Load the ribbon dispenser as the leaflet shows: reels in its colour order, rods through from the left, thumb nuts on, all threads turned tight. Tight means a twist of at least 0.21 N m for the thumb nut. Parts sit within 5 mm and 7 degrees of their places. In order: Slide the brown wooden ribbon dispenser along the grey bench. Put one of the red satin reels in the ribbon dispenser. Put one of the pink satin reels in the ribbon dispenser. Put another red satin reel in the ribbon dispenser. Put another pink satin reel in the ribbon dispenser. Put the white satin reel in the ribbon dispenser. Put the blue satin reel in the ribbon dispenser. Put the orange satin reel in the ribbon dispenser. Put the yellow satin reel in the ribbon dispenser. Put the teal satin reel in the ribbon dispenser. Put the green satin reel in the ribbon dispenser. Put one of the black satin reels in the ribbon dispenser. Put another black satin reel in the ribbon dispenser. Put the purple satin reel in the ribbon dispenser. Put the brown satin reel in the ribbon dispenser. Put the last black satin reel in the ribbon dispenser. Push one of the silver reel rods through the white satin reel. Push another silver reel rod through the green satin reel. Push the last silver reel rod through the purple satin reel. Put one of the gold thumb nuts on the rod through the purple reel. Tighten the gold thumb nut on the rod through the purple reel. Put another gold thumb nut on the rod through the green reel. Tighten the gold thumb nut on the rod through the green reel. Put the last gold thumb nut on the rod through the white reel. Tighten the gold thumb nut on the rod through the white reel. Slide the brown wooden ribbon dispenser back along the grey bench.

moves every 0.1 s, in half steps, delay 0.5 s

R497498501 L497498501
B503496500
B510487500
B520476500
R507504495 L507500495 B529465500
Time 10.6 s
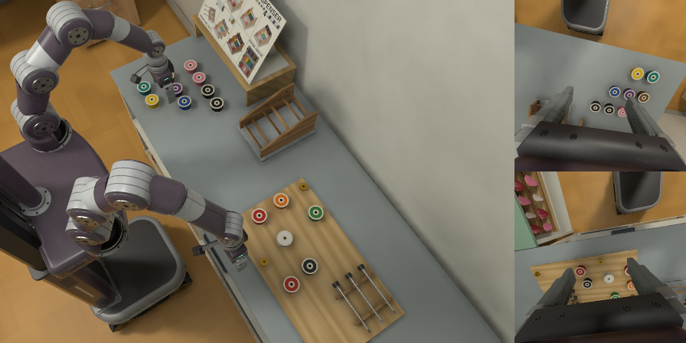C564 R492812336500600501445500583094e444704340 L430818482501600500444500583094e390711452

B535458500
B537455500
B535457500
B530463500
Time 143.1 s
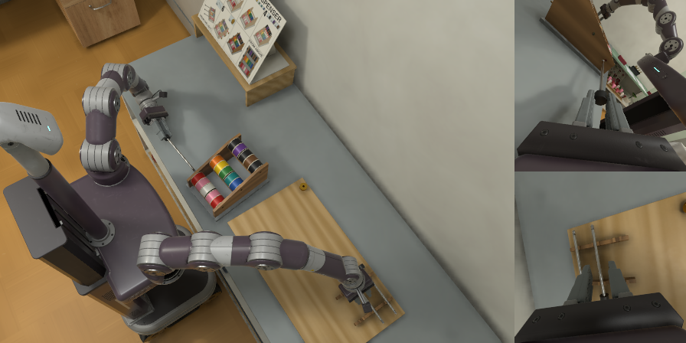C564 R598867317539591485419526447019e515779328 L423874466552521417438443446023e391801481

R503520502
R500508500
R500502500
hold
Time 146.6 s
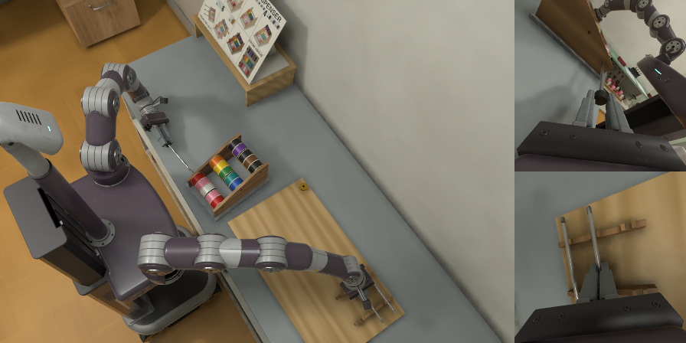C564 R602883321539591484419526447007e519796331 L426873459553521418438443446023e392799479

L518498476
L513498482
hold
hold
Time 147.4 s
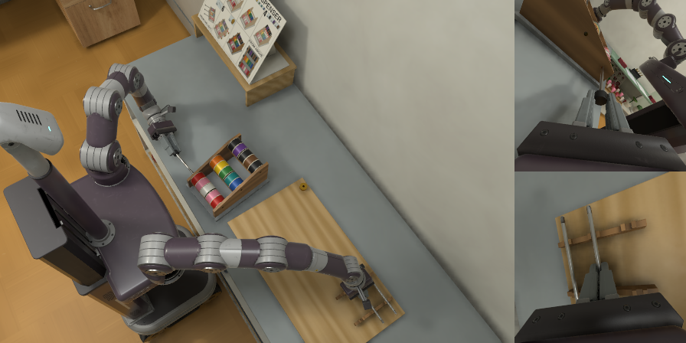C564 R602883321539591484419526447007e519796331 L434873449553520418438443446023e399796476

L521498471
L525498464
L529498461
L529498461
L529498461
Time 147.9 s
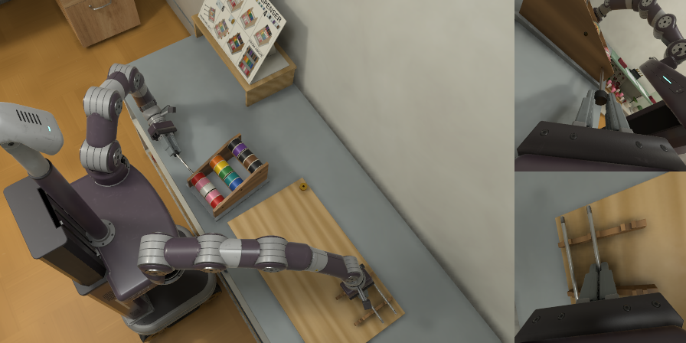C564 R602883321539591484419526447007e519796331 L434874448553520418438443446023e399796476

L529498461
L524500466
L519500472
L515500478
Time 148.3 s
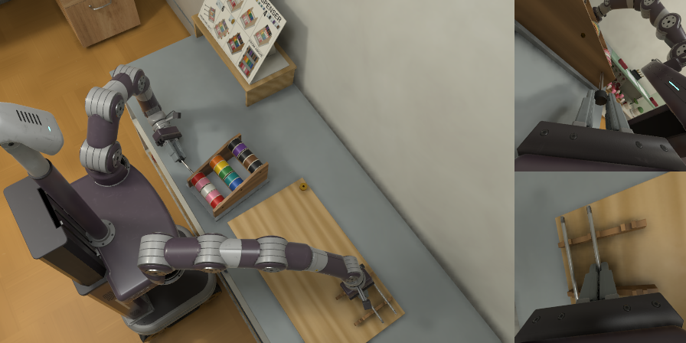C564 R602883321539591484419526447007e519796331 L440874442553520418438443446023e404795473

L509500484
L506500490
L503500490
L504500489
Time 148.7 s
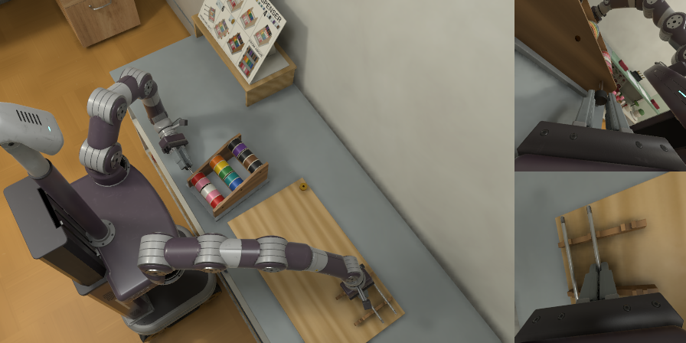C564 R602883321539591484419526447007e519796331 L447873434553520418438443446023e411795470

hold
hold
L501500494
L499500497
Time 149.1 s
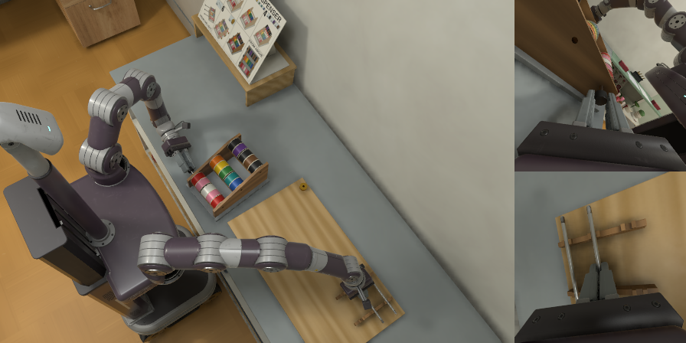C564 R602883321539591484419526447007e519796331 L449873432553520418438443446023e413794469

L497498501
L495498504
L497498501
L503498495
L505498491
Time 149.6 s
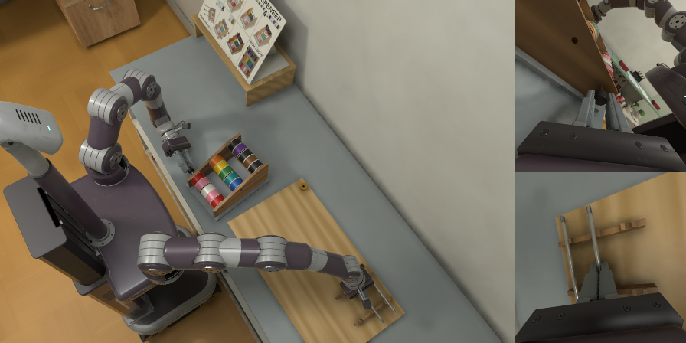C564 R602883321539591484419526447007e519796331 L449873432553520418438443446023e413794469

L504500493
hold
hold
L498500499
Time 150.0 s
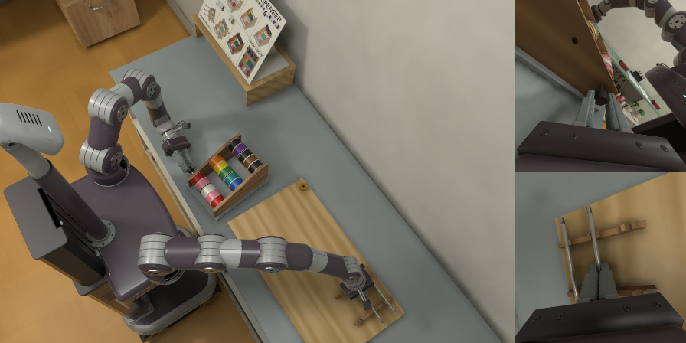C564 R602883321539591484419526447007e519796331 L449873432553521418438443446023e413794469

hold
R497496501
R497486501 L502500497
R495474501 L504500493
R481460512 L507500488
R460452530499502502500 L508500486
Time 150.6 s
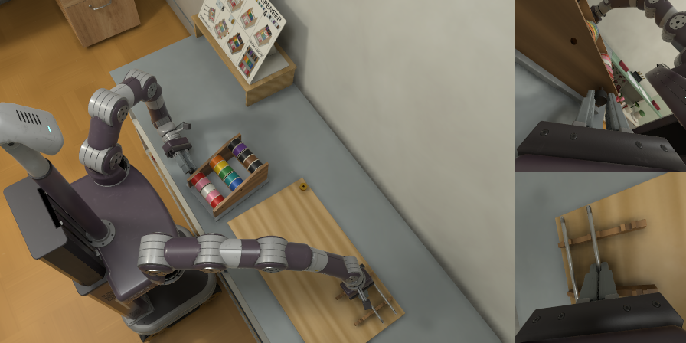C564 R602883321539591484419526447007e519796331 L450873431553520418438443446023e414794468

R433448552497502505500 L507500488
R409454570498502508500 L505500491502500501511
R393458582496504507500 L503500495
R385462584495504509500 L498498499
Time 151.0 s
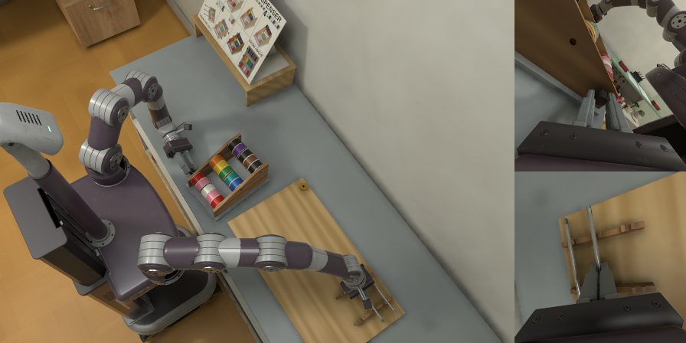C564 R601880321539591484419526447007e519793331 L451873430553520418438443446023e414794468

R382464585495504509500 L492488507
R380466584496502507500 L489476512501500498500
R380468581497502505500 L492458514503500495500
R378468580497500505500 L498440511507500492500
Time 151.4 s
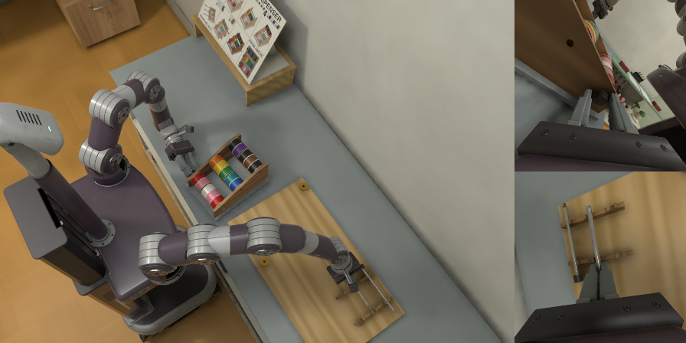C564 R587870332537591482418523448007e513775337 L453873427553521418438443446034e416794466

R378470580498500503500 L516426496512502484500
R376474579499498502500 L540418479517502478500
R376476579501496498500 L555416469522502474500
R376476579505496496500 L556418467522502474500
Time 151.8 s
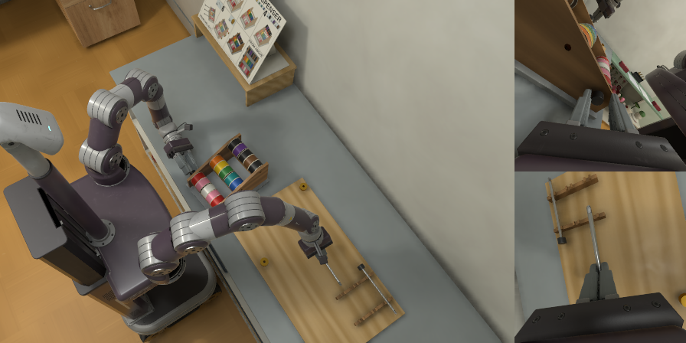C564 R562863349533592478416518449007e501759348 L452870429553521418438444445034e415791466

R379476578507494495500 L544436472517500478500
R378476580508492493500 L532456481509500484500
R379474583512490491500 L517476491505500491500
R380474584516488488500
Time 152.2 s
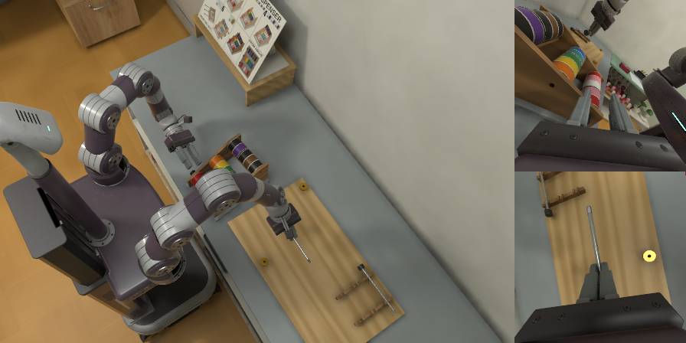C564 R536857365533591477417517448007e485748357 L457855428555523420432458441034e415777460

R386474582516488488500
R396476576516488488500
R419480560516492493500
R444486542512494495500
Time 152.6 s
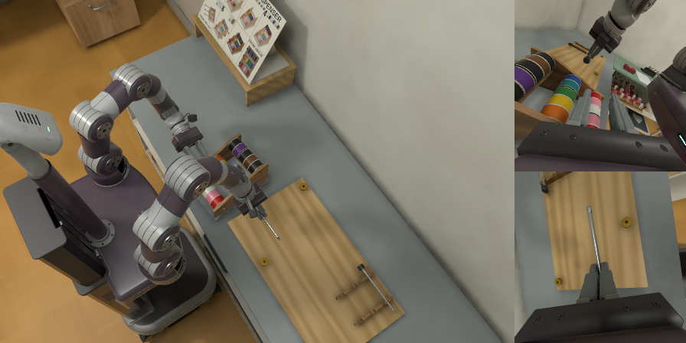C564 R511852381540590483421525445007e466742362 L466843423558525422427474437034e417765449

R472492521
R489498507503498499500
hold
hold
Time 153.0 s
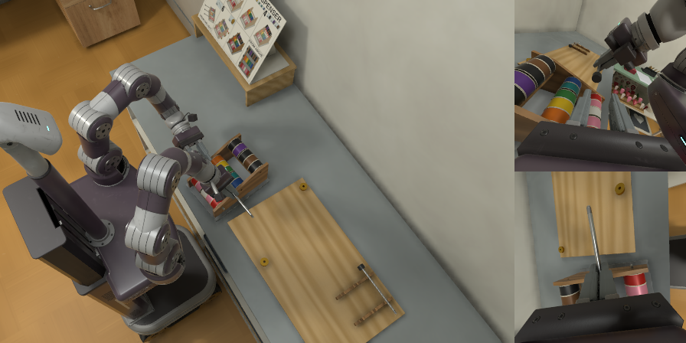C564 R488846397550587496429539442007e450739362 L466843423558525422426475437034e417764448

L501498494
L507496488
L511496481499500502500
L516496477499498502500
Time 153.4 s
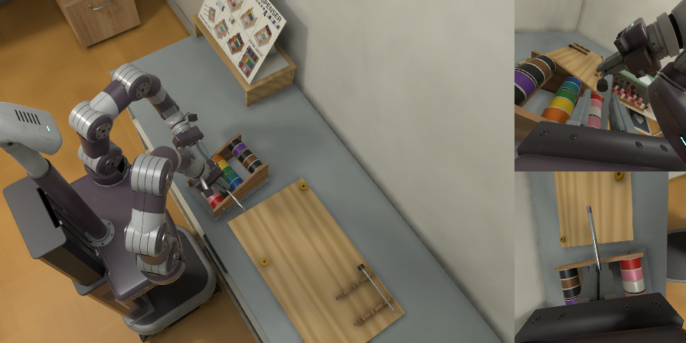C564 R483845401551586500430542442007e446738362 L466843423558525422427475437034e417764448

L516496477
L515498478
L512498484
L507498488
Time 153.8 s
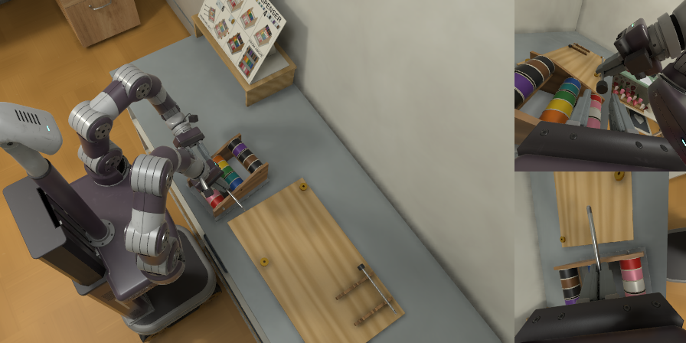C564 R483845401551586500430542442007e446738362 L467842422558525422427475437034e417764448

L504498493502500501500
hold
L499498497500500500500
L498500499500500500466
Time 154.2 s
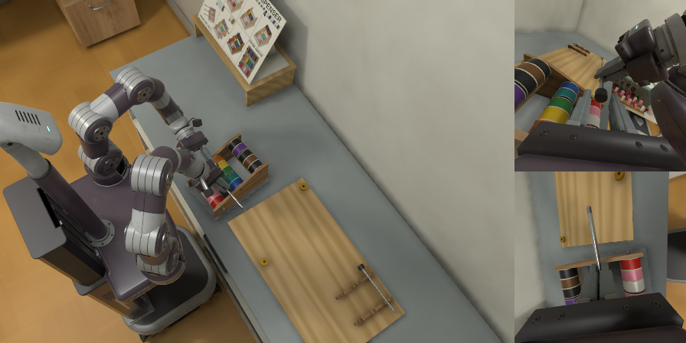C564 R483845401551586500430542442007e446738362 L471842417558525423427474437034e419764445

L498500499
hold
hold
hold
